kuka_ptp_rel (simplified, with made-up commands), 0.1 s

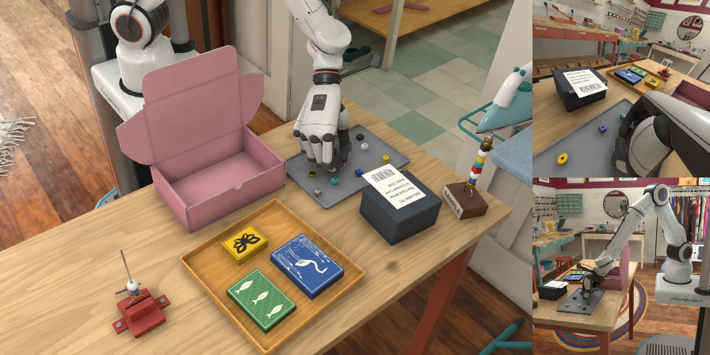R joints -40 26 117 -76 56 144, 579 229 10, 32 15 -93, 43 -90 0, 0, tips 24 49 154, 26 79 156, 9 61 102, -14 57 91, -30 56 82. Torso joints 480. Base. Camera 1176 -416 782, -59 42 -68, 58 81 0

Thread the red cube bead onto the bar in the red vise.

PTP_REL {A1 0.20, A2 -0.85, A3 0.10, A4 0.40, A5 0.30, A6 -1.05}
GRIP(0.5)
SET_middle({middle_x 0.1, middle_y 0.2, middle_z -2.0})
SET_ring({ring_x 0.1, ring_y -0.1, ring_z -1.6})
SET_little({little_x 0.2, little_y 0.2, little_z -1.5})
